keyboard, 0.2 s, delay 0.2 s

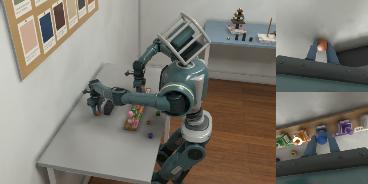R 1 1110 1722, 0 100 0, 22 0 98, 31. L -271 1186 1618, -1 100 0, 68 1 74, 26. Base. Camera 1208, 0 54 84, 100 0 0

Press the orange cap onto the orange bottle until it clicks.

R> r5 z5 L> r5 x25
